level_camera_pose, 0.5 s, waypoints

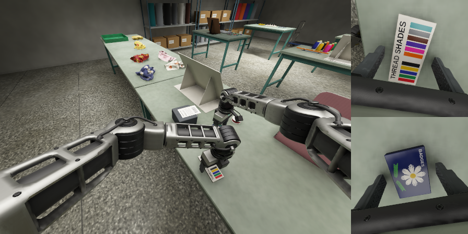R 249 509 456, 3 100 -4, -76 0 -65, 88. L 154 508 238, -2 100 5, 93 0 37, 83. Base. Head 0 43. Camera 527, 0 68 73, 100 0 0
R562627364503600496424500435088 L539627310498600505593500537083 B500500500 E500500

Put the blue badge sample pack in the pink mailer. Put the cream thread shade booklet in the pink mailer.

R562628364504600496424500435056 L539627310498600505593500537050 E500499
